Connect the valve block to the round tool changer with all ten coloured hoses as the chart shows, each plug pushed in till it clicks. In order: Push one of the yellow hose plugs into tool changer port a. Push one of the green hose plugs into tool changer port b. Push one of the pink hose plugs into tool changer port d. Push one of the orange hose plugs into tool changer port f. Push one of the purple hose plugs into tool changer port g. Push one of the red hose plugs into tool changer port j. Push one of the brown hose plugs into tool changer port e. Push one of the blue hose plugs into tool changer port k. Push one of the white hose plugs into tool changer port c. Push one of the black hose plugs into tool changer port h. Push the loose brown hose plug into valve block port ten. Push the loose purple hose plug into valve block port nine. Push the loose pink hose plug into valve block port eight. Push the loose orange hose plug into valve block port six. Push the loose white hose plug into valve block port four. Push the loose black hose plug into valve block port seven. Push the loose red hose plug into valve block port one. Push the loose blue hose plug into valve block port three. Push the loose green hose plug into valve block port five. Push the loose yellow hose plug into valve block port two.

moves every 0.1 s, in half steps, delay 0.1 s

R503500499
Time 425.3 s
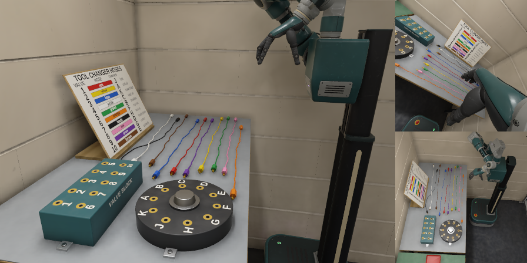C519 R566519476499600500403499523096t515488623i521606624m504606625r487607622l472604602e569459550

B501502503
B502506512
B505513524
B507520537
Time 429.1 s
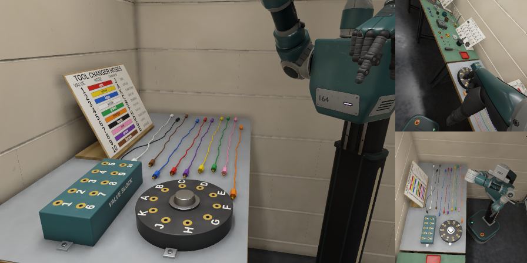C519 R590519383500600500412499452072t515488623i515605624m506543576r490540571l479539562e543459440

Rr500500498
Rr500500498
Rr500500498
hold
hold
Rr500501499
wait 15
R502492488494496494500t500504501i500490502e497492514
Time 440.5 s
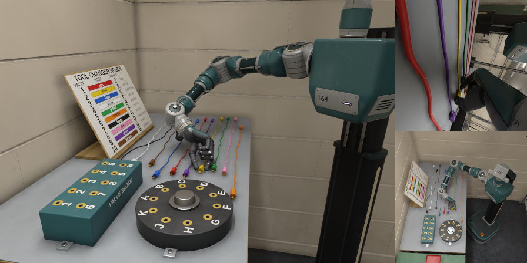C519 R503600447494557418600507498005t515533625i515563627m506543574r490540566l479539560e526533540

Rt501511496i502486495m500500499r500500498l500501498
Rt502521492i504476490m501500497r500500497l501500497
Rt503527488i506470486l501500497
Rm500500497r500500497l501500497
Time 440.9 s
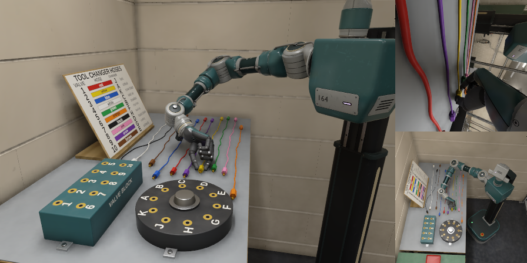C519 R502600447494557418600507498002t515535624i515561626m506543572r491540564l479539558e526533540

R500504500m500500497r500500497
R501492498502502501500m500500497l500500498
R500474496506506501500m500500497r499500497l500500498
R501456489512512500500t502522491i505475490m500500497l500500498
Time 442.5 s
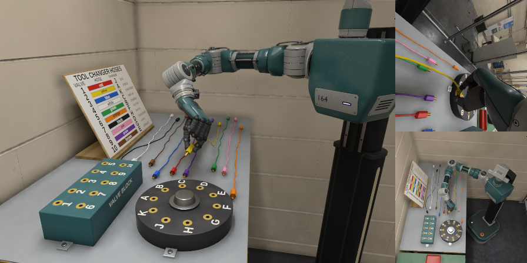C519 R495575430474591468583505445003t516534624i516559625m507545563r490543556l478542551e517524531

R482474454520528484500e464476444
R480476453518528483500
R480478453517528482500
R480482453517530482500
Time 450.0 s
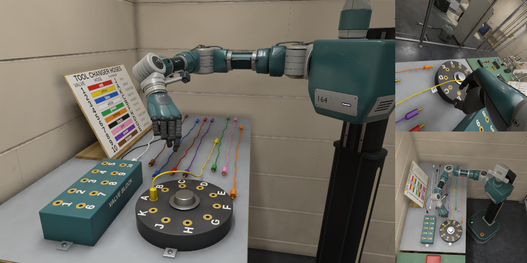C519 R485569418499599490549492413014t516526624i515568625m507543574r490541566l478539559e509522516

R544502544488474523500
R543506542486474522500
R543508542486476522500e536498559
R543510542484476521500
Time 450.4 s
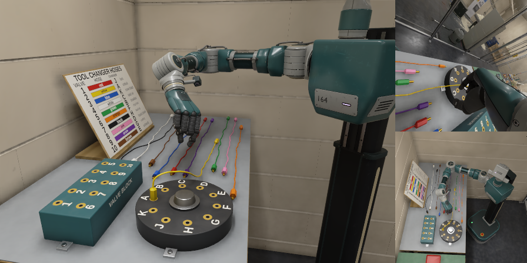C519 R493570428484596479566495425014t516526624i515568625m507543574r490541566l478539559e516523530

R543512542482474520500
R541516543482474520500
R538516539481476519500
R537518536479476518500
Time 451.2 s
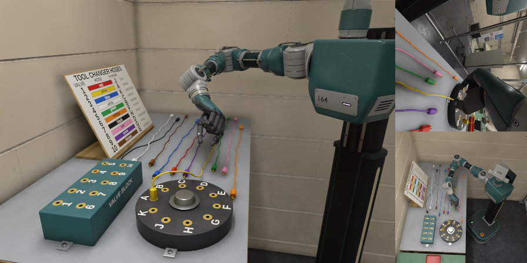C519 R507577443472579446589500454014t516526624i515568625m507543574r490541566l478539559e534524548

R523530524477474513500
R518532521475476512500
R514532517476478510500
R509534512483484507500
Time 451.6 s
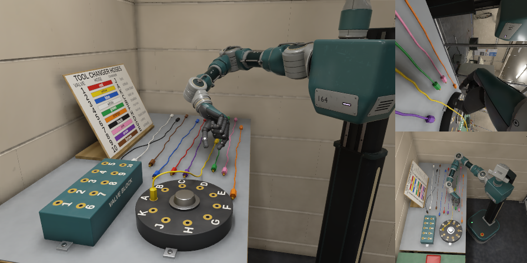C519 R512583448478563426596503473014t516526624i515568625m507543574r490541566l478539559e539524552

R508532507491490504500
R508520502496494503500
R504506500
hold
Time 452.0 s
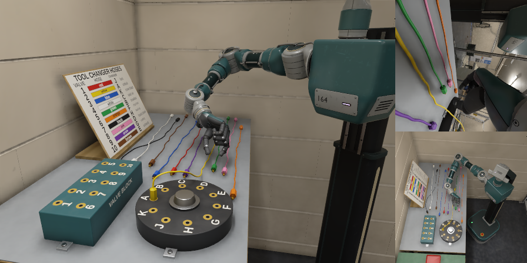C519 R513589449482558420598504480014t516526624i515568625m507543574r490541566l478539559e538525552

hold
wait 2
R502514496498498499500
R502528496
R504538497
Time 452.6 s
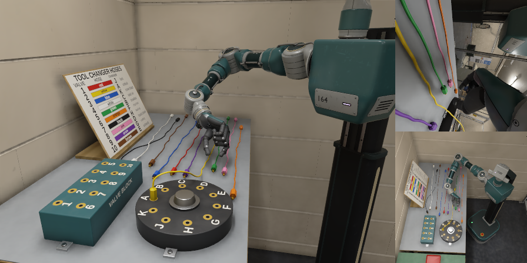C519 R513590449482557420598503481014t516526624i515568625m507543574r490541566l478539559e538525551

R503540499
R503538499
R502534501
R503520499
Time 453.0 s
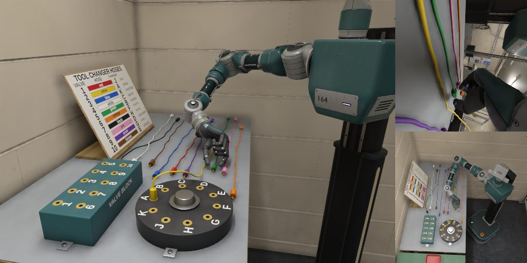C519 R513599449483557420598503481014t516526624i515568625m507543574r490541566l478539559e535529549

hold
hold
Rt500505500i500496500
hold
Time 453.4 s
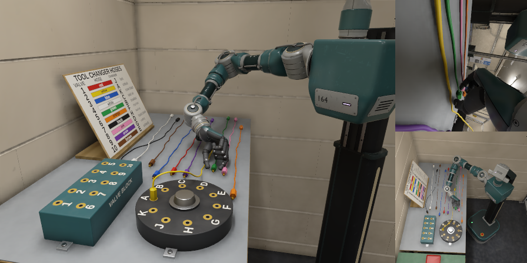C519 R513601449483557420598503481014t514526624i515567625m507543574r490541566l478539559e534529549

Rt501505500
Rt501504500i501495500
Rt501504500i501494500
Rt501505500i501494500
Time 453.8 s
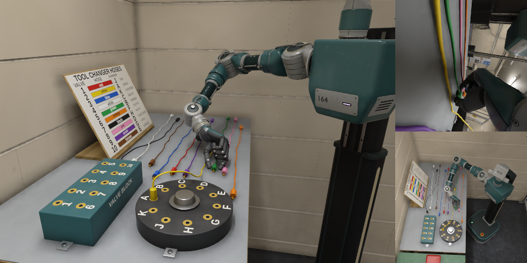C519 R514601449483557420598503481007t515532624i515565626m507543574r490541566l478539559e534529548

Rt500505500i501492500
Rt500505500i501492499
Rt501506498i502490497
Rt502516494i504480493m500500497r500500497l501500498
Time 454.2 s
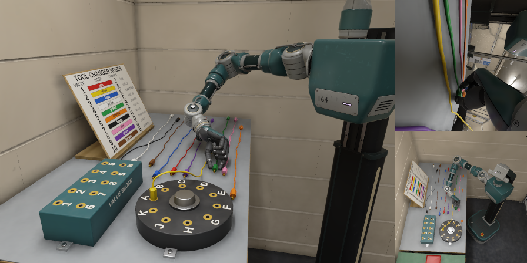C519 R514601449483557419598503481004t515535625i515563627m507544574r490541566l478539559e534529548

Rt503526488i505471487
Rt503527488i506470486m500500497r500500497l501500497
Ri505469486m500500497r500500497
Rm500500497r500500497l501500498
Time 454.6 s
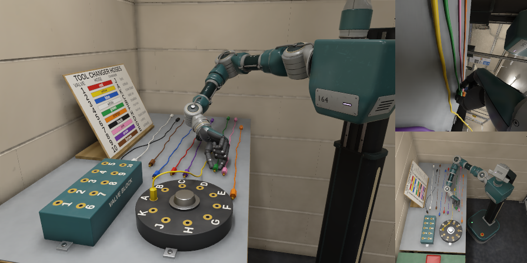C519 R514601449483557419598502481001t515537624i515562626m507544570r490540562l479539556e534529548

R498492499502502501500m500500497r500500497l500500498
R496474498504506500500m500500497r500500497l500500498
R495458493511512497500t501523490i505474489m500500497l500500498
R496454486519518494500t499516494i503482493m500500497r500501497l500501498
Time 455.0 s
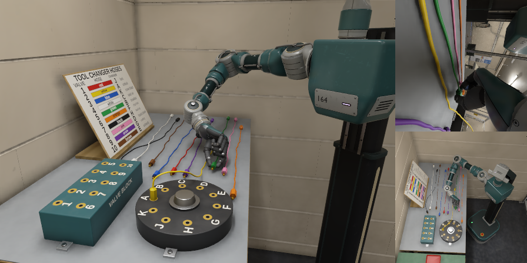C519 R512597449481559421598502478001t517536624i515561626m507544567r490540559l479539554e535528549

R495456484522524494500t499512496i503486495m500500497l500501498
R493456480523526492500
R490458476524526490500m500501498r499501499l500501499
R488460473524528490500t499514495l500501499
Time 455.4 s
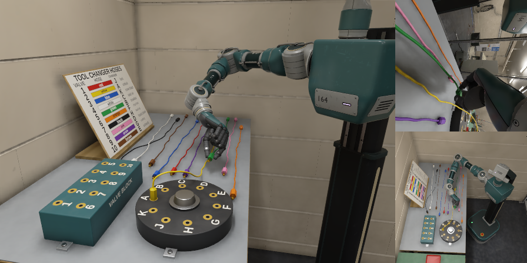C519 R510587445471574439591502459002t516535625i517561626m507544563r490541557l478541552e536525550

R486462472523528487500
R485464469521528486500r500502499l500501499e471494478
R482464465521526486500e463492468
R481466464520526484500
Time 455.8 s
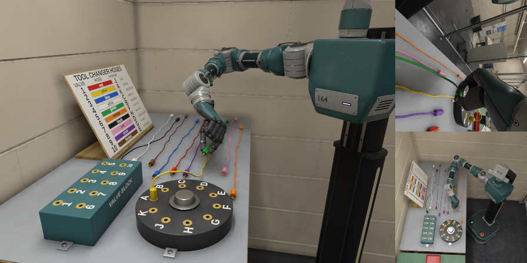C519 R506581440468584456582502443003t516535624i517561626m507545563r490543556l478542551e532524547

R481468464520528484500
R479470463518528483500
R478472461518528483500
R478474461517528482500
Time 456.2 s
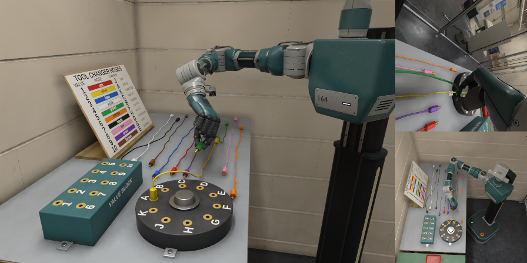C519 R500574432473594477567501426003t516535624i517561626m507545563r490543556l478542551e520523535

R477476458515528481500
R476478460515526481500
R476482460513526480500
R475484459511528479500
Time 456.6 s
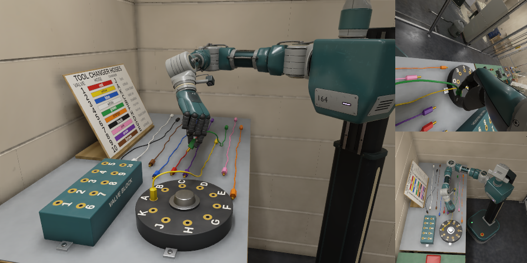C519 R495569423485599492551500414003t516535624i517561626m507545563r490543556l478542551e512521524

R475486459511528479500
R476488460510526478500
R477492463508526477500
R477494463508528477500
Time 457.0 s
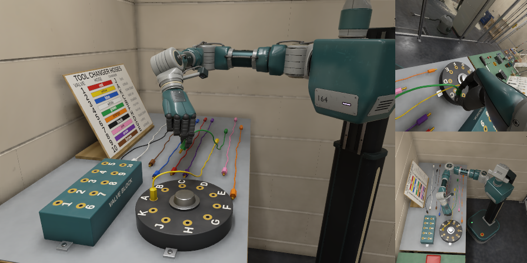C519 R490567415503600500533499405003t516535624i517561626m507545563r490543556l478542551e507519513

R476498464508526477500
R478500465506526476500
R479504468503528477500t501515495i501487496
R480508471502528476500
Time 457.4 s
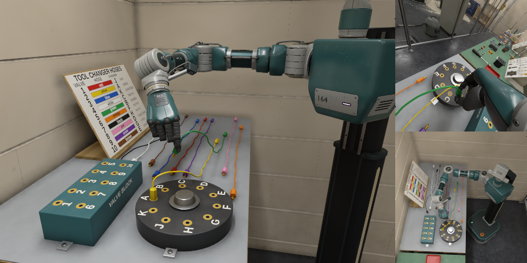C519 R486567409519598503515500401003t516535624i517561626m507545563r490543556l478542551e505519506

R480512473500528475500
R482514474499526477500
R485518478499526477500
R487522482497528476500
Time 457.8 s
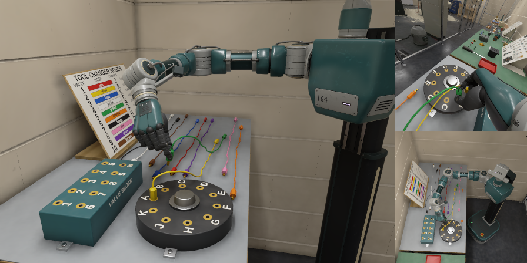C519 R481570402540592496492499400003t516535624i516561626m507545563r490543556l478542551e503523499

R488526484496528477500
R491530488496526477500
R494536490496520482500
R498542492497512489500
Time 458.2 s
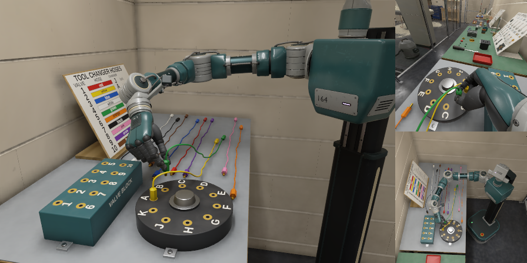C519 R479577399553583485474499404003t516535624i516561626m507545563r490543556l478542551e503529498

R500534496498506495500
R501516498
hold
hold
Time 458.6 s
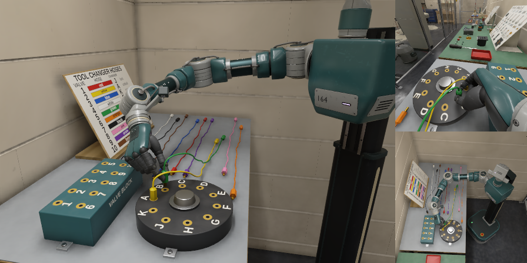C519 R478581398555582483471499404003t516535624i516561626m507545563r490543556l478542551e503532498

hold
hold
hold
hold
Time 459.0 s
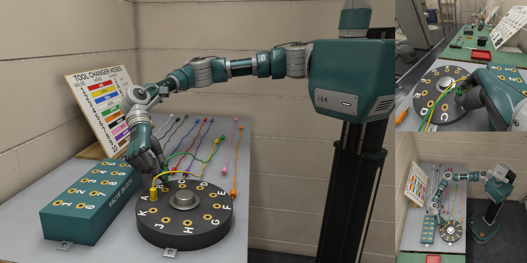C519 R478581398555582483471499404003t516535624i516561626m507545563r490543556l478542551e503532498

R502502501
R501504503
R504506502
R503506499
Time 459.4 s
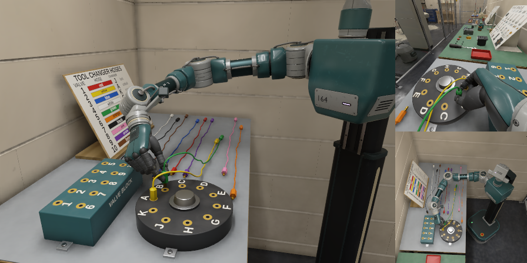C519 R478582399555582483471499404003t516535624i516561626m507545563r490543556l478542551e503532498

R503508499
R503508499
R503510499
R503510499
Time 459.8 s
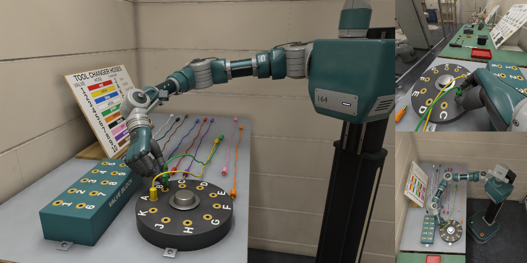C519 R478584399555582483471499404003t516535624i516561626m507545563r490543556l478542551e504533498

R503506499
hold
R504502500
Rt500517494i502483494
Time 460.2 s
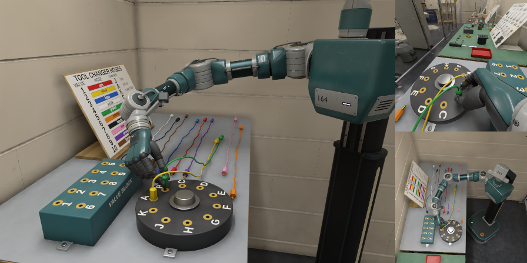C519 R478585399554582483471499404002t516535624i516561626m507545563r490543556l478542551e504534497

Rt500519493i503481493
Rt501522491i504478491
R504504500497500501500t502530486i506470486
R504510502489500503500t503534483i507467483
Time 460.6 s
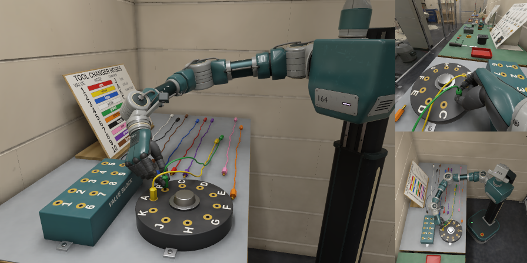C519 R478585399554582482471498404001t516536624i515560626m507545563r490543556l478542551e504534498

R504518505484500505500i507466483
R503522506483502507500
R504524505485500506500
R504526505492500502500
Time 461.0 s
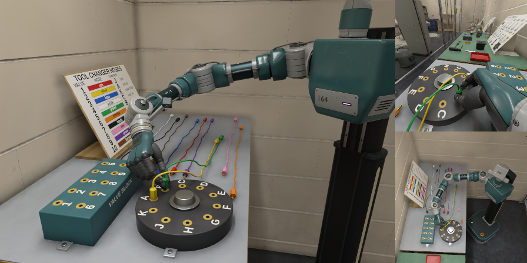C519 R478587399551581472471485405000t519538624i515561626m507545563r490543556l478542551e506539502

R503530504t498532484
R505532503
R506528501t499531484i507465482
hold
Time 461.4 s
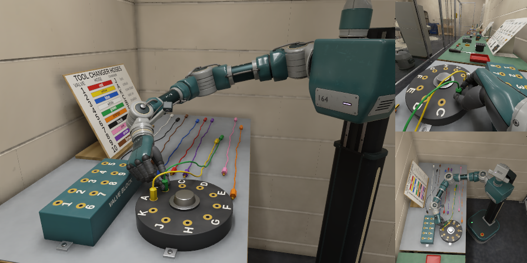C519 R478589400551580469471483406000t522538623i516561626m507545563r490543556l478542551e506541502

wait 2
R506510501502500501500t498525489i505471487
R504500500t499510497i502488497
R504500500500500500500t500499500i500501500
R504496502t500501500i499500500
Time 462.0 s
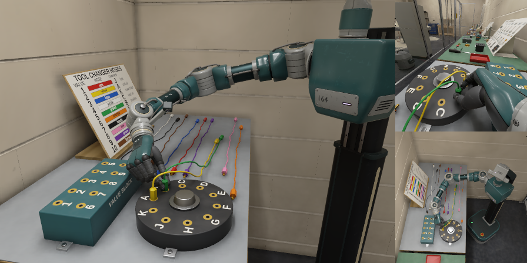C519 R478589399551580470471483406000t522538624i516561626m507545563r490543556l478542551e506540502

R495478509t500500499i500500499
R489456517501500503500t500499499i500500499
R491444525502494508500t500496499i500503499
R501448528506484515500t497489501i500508500m500499505r500498504l501498503
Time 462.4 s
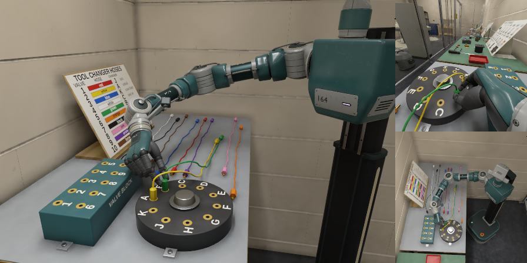C519 R476584401551581469471482406002t522537623i516563626m507545563r490543556l478542551e506538504

R508458523507478520500t495490501i500506500m500499504r500499503l500499503
R515470519508474523500t495492501i500503500m500498508r500498506l501498506
R519476519507474524500t496496501m499500506l500499503
R523478521506474526500m499500506r500500504l501498503
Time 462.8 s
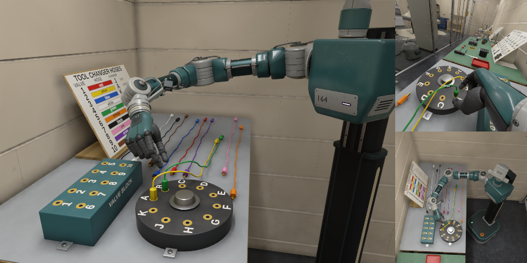C519 R477576407543588481488484402015t518526624i515570625m507543568r490542560l478540554e505531506

R526480523504474527500m500500502r500500502l501499503
R528480524502472526500t499500500m500500502r500500502
R532484524502472526500r500500502e506480522
R535486524502474526500r500500502e510480528
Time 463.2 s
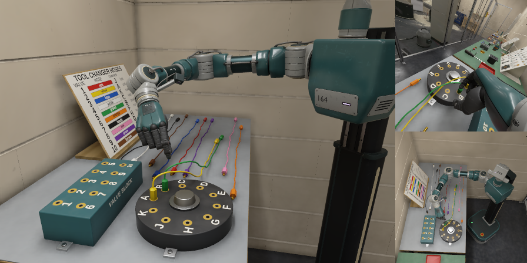C519 R481572413527596490510487401017t516524625i515570625m506543573r490541564l479539558e506527510

R536490526500474525500r500499501l500500501
R538492527497472526500r500499501
R540494526496472525500
R542496527494474524500
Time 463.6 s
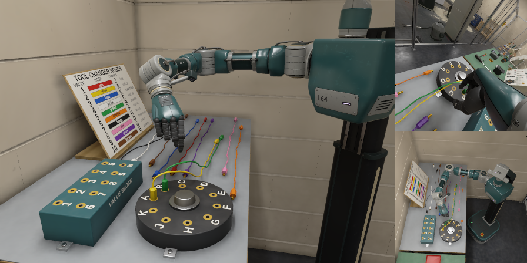C519 R487570419508599494532491406017t515524625i515570625m506543574r490540566l479539560e509524517

R542498527493474526500
R542500527491474525500
R542504527490474522500
R544506528490474522500
